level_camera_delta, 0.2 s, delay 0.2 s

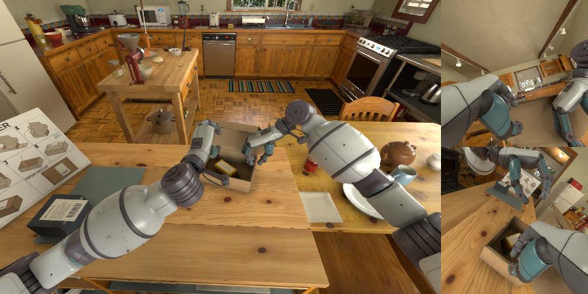R 145 542 531, -3 100 -2, -99 -2 16, 13, tips 21 42 152, 29 76 154, 5 74 152. L -14 419 514, 31 63 71, 9 73 -68, 36, tips 21 -30 153, 30 -86 155, 6 -88 154. Base. Head 9 41. Camera 648, 0 66 75, 100 0 0

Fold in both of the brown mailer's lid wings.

R526484494490530513522t500488501i500509500m501511503 L455506508482507492499t500500500i500501500m500501500 B500500500
